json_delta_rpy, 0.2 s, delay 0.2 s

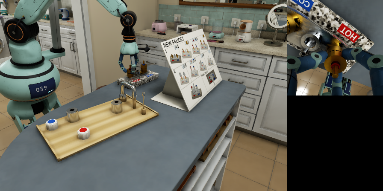R 438 285 915, 0 0 -100, -2 -100 0, 29, tips 0 -22 146, 22 8 146, -16 14 145. Camera 1140 -494 1292, -55 70 -45, 79 62 0

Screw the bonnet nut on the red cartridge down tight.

{"arm": {"position": {"x": 0.0, "y": 0.0, "z": -0.3}, "rotation": {"roll": -0.4, "pitch": 0.3, "yaw": -0.3}, "grip": 0.29, "thumb": {"thumb_x": 0.0, "thumb_y": -5.0, "thumb_z": 0.0}, "index": {"index_x": 4.4, "index_y": 3.5, "index_z": -0.1}, "middle": {"middle_x": -5.2, "middle_y": 2.3, "middle_z": 0.4}}}
